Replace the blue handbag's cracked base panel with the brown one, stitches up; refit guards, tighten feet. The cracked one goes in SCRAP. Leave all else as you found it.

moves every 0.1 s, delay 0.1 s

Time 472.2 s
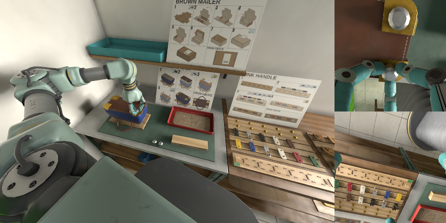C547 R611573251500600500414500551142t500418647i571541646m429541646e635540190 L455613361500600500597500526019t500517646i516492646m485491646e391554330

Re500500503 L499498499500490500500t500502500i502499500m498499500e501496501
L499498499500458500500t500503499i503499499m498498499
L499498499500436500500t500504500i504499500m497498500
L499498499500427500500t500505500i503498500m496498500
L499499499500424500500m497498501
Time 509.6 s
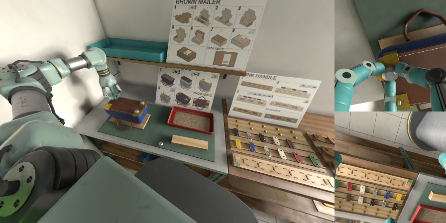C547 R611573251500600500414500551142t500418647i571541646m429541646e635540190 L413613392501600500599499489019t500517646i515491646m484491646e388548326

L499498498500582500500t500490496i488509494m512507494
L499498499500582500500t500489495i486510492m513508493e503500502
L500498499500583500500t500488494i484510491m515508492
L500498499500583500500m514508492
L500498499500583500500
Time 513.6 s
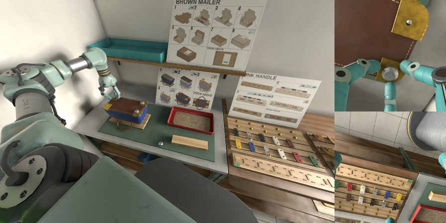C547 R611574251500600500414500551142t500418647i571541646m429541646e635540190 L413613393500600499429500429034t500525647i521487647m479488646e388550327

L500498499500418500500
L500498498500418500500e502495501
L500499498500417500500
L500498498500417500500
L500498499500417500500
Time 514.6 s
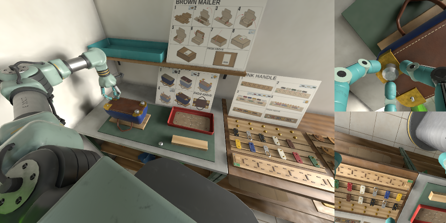C547 R611574251500600500414500551142t500418647i571541646m429541646e635540190 L413614393500600500597500477030t500523647i520488647m480489646e388549326

L500498498500454500500t500495500i495503500m504502500
Lt500495500i495502500
Lt500501500i498501500m504502501
Lt500498499i497501499m501500500
Lt500493497i491505496m506504497
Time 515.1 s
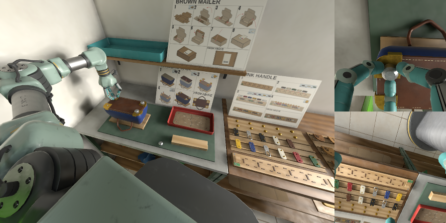C547 R611573251500600500414500551142t500418647i571541646m429541646e635540190 L413613392500600500596500528022t500520647i517491648m484491647e388547326

L500499499500504500500t500488495i486508492m511507493
L500499499500525500500
L500498499501549500500t500490496
L500498499501570500500i488507494m510505495
L500498498500579500500m511505495e502499501
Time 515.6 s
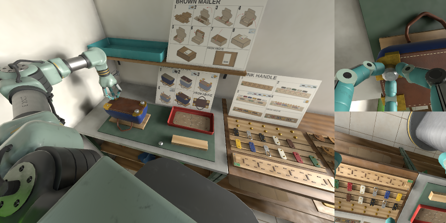C547 R611573251500600500414500551142t500418647i571541646m429541646e635540190 L413613393500600500600500499019t500518647i515491647m484492646e388548326

L500498498500582500500i488508493m512505494
L500498498500583500500t500489495i486510492m513506493
L500498499500583500500t500487494i485511491m515508492
L500498499500583500500i484511491
L500498499500583500500m515508492
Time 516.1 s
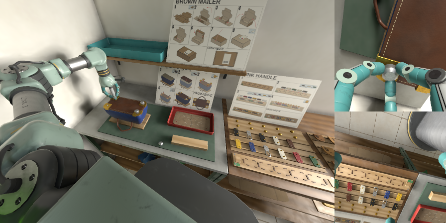C547 R611573251500600500414500551142t500418647i571541646m429541646e635540190 L413613392500600500544500410019t500517646i515491647m485492646e388548326

L500498499500583500500
L500498499500583500500
L500498499500583500500
L500498498500583500500e502500501
L500498498500583500500
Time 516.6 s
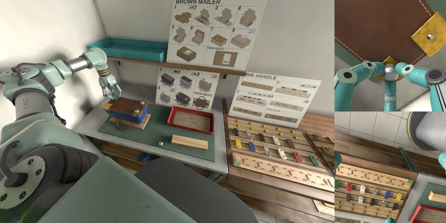C547 R611573251500600500414500551142t500418647i571541646m429541646e635540190 L413613393500600499430499429019t500517646i515491647m485492646e389550327

L500498498500583500500
L500498499500583500500
L500498499500583500500
L500498498500583499500
L500498498500583499500
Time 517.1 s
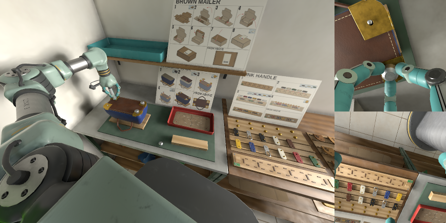C547 R611573251500600500414500551142t500418647i571541646m429541646e635540190 L413613393499600500405500532019t500517646i515491647m485491646e388551327

L500498498500583500500
L500498499500583500500e502501501
L500498498501583500500
L500498499500583500500i484512491m516507492
L500498498500583500500
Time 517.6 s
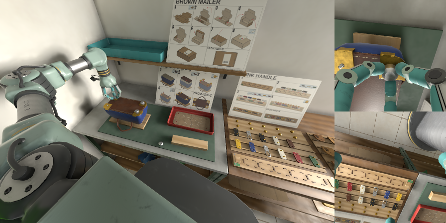C547 R611573251500600500414500551142t500418647i571541646m429541646e635540190 L413614392500600500477500597019t500517646i515491647m485492646e388552326

L500498498500583500500
L500498498500579500500t500490496i488509493m512506494
Re500500501 L500497499500558500500t500497499i496503498m504502499e501499501
L500497499500529500500t500501500i500499500m499500500
L500497499500488500500t500502500i502499500m498499500
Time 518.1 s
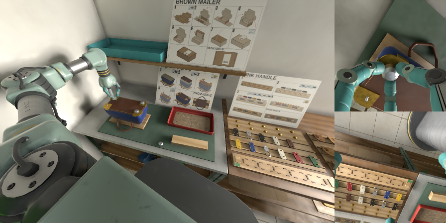C547 R611573251500600500414500551142t500418647i571541646m429541646e635540190 L413614392500600500570500572020t500518647i516491647m484491646e388553326

L500498499500455500500t500503499i503499499m497498499
L500498499500432500500t500504499i503498499m497498499
L500498499501422500500t500505500i505497500m496497500
L500498499501418500500m497498501
L500499498500417500500
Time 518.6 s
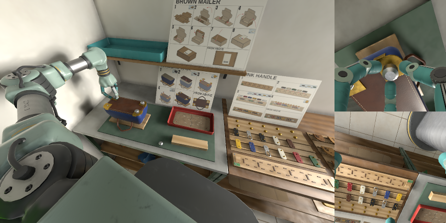C547 R611573251500600500414500551142t500418647i571541646m429541646e635540190 L413613393500600500512500599031t500524647i521488647m480489646e388552326

L500499498500417500500i501499500e503496502
L500499498500417500500
L500498499500417500500
L500498499500417500500
L500499499500417500500
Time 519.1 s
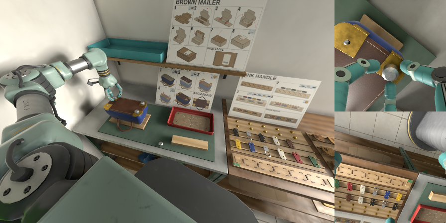C547 R611574251500600500414500551142t500418647i571541646m429541646e635540190 L413614392500600500416500554034t500525647i522487647m479488647e388552326

Re500501502 L501498499500417500500e503495502
L501499499500417500500
L500498499500417500500
L500498498500418500500
L500498498500418500500
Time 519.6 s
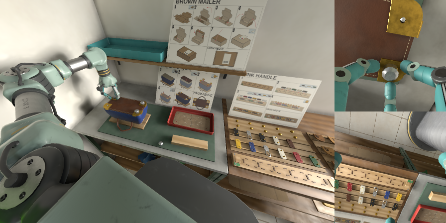C547 R611573251500600500414500551142t500418647i571541646m429541646e635540190 L413613393500600500415500447034t500525647i522487647m479488647e388550327

L500498498500417500500
L500498499500417500500
L500498499500417500500e503494502
L500499499500417500500
L500499499500417500500
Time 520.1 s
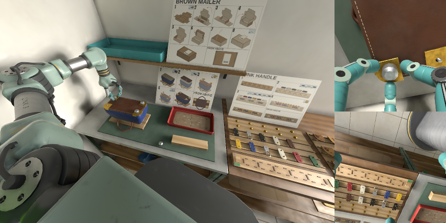C547 R611573251500600500414500551142t500418647i571541646m429541646e635540190 L413613392500600499510499401034t500525647i522487647m479488647e388550326

L500499498500417500500
L500498498500417500500
L500498499500417500500t500495500i496503500m504502500
L500498499500418500500i495503500
L500499499500422500500t500494500i495503500m504502500e503494502
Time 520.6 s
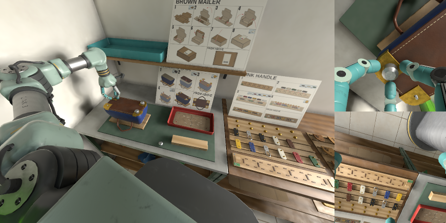C547 R611573251500600500414500551142t500418647i571541646m429541646e635540190 L413613392501600500594499466030t500523647i521488647m480489647e388548326

L501498498500442500500t500494500i495503500m504502500
L500498498t500494500i495503500m504502500
Lt500500499i497501500m502501500
Lt500495497i492504496m506504497
Lt500489495i486507492m512508493
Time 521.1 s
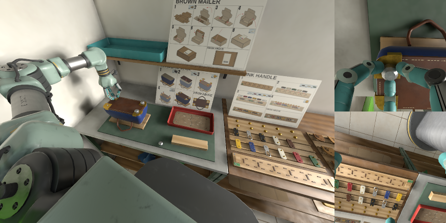C547 R611573251500600500414500551142t500418647i571541646m429541646e635540190 L413613392501600500596499527022t500519647i517491648m484490647e388547326

Lt500485493i482509489m516510490
L500498498500513501500
L500498498500537501500i484508491
L500498498500560500500
L500498498500574500500t500487494m515508492
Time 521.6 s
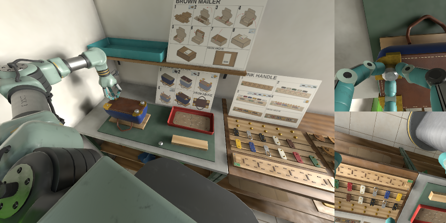C547 R611573251500600500414500551142t500418647i571541646m429541646e635540190 L413613392500600500600500508019t500517646i515492646m485491646e388547326

L500498498500580500500
L500498498500581500500
L500498499500582500500
L500498499500582500500e502501501
L500498499500582500500
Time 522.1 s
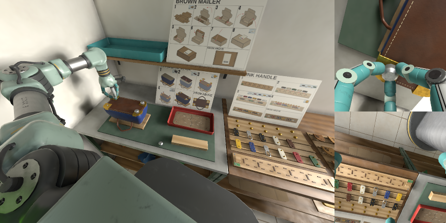C547 R611573251500600500414500551142t500418647i571541646m429541646e635540190 L413613392500600499555499417019t500517646i515491646m485491646e388549326

L500498499500582500500
L500498499500582500500
L500498499500582500500
L500498499500575499500
L500498499500561499500
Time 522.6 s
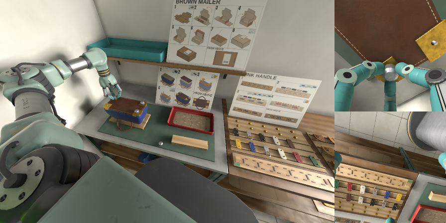C547 R611573251500600500414500551142t500418647i571541646m429541646e635540190 L413614392500600499450499413019t500517646i515491646m485491646e388550327

L500497499500547500500e503498502
L500498499500539500500
L500497499500535500500
L500498499500535500500
L500498499501534500500
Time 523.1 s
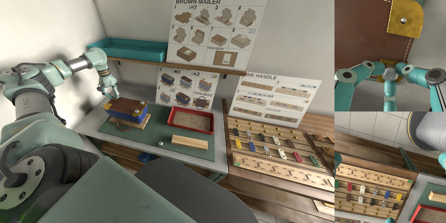C547 R611573251500600500414500551142t500418647i571541646m429541646e635540190 L413613392500600499408500460019t500517646i515491646m485491646e389550327

L500498499501534500500
L500497499500534500500
L500497499500534500500
L500498499500534500500
L500498499500534500500
